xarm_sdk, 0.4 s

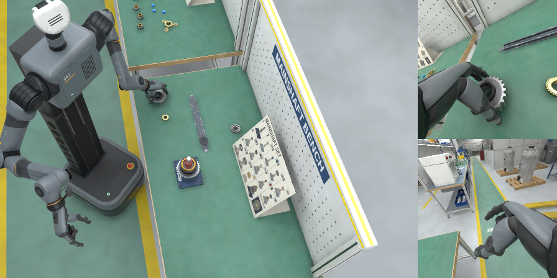R 514 -502 403, 62 25 -74, 29 -95 -8, 48, tips 17 2 124, 28 90 125, 6 44 75, -13 40 66. L 231 372 27, 10 -1 -99, -26 -96 -1, 93, tips 16 9 123, 29 -101 125, 6 -99 125, -13 -40 59. Base. Camera 1061 -663 1922, -21 44 -87, 85 52 6
right.set_servo_cartesian([514.3, -501.7, 403.4, -173.9, -41.7, 13.1])
right.set_gripper_position(428)
right.move_thumb(16.9, 2.3, 123.8)
right.move_index(27.5, 90.2, 125.4)
right.move_middle(5.6, 44.0, 74.8)
right.move_ring(-13.1, 40.5, 66.4)
left.set_servo_cartesian([230.9, 372.0, 27.3, -179.3, -5.8, -15.4])
left.set_gripper_position(820)
left.move_thumb(15.6, 8.8, 123.1)
left.move_index(28.6, -101.5, 124.6)
left.move_middle(5.6, -99.3, 124.7)
left.move_ring(-13.3, -40.1, 58.7)
base.move(0.0, 0.0, 0.0)

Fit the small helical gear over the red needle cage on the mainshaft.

right.set_servo_cartesian([514.3, -501.7, 403.5, -173.9, -41.7, 13.1])
right.move_thumb(16.9, 2.0, 123.8)
right.move_index(27.4, 90.6, 125.3)
right.move_middle(5.6, 44.0, 74.9)
right.move_ring(-13.3, 40.5, 66.1)
left.set_servo_cartesian([230.9, 372.2, 27.0, -179.3, -5.8, -15.4])
left.set_gripper_position(847)
left.move_thumb(16.7, 13.1, 121.6)
left.move_index(28.7, -105.3, 123.7)
left.move_middle(5.6, -107.0, 124.7)
left.move_ring(-13.2, -40.1, 64.1)
base.move(-0.1, 0.0, 0.0)
